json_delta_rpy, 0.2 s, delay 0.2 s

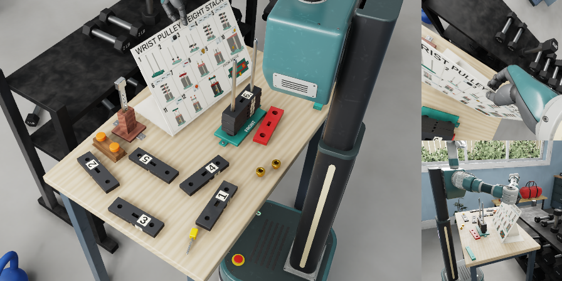R 469 -198 254, -49 8 -87, 83 -26 -49, 0, tips 15 39 124, 23 53 125, 6 53 125, -10 43 56, -22 42 51. Base. Camera -116 919 1108, 27 -61 -75, -92 -40 0

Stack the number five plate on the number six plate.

{"arm": {"grip": 0.05, "thumb": {"thumb_x": 0.0, "thumb_y": -2.0, "thumb_z": 0.1}, "index": {"index_x": 0.1, "index_y": 1.1, "index_z": -0.1}, "middle": {"middle_x": -0.1, "middle_y": 1.1, "middle_z": 0.0}}}
